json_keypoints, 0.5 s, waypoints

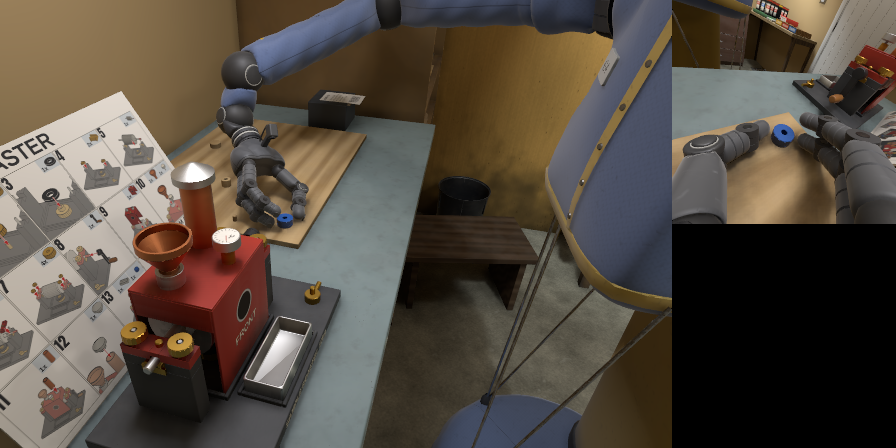R 635 -41 836, -59 71 -37, 66 69 28, 37, tips 0 -30 176, 15 30 179, -15 30 178. Camera 420 673 1293, 13 -83 -55, -98 -18 3
{"arm": {"points": [705.9, -127.3, 880.6, 615.9, -61.4, 827.8, 653.9, -21.6, 843.9], "thumb": [0.0, -30.3, 176.3], "index": [15.2, 29.5, 178.6], "middle": [-15.2, 29.6, 178.1]}}

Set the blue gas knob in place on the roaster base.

{"arm": {"points": [705.7, -127.3, 880.4, 627.5, -49.1, 832.4, 642.2, -33.7, 838.7], "thumb": [0.0, -10.5, 170.4], "index": [15.2, 11.9, 173.5], "middle": [-15.2, 13.6, 174.2]}}
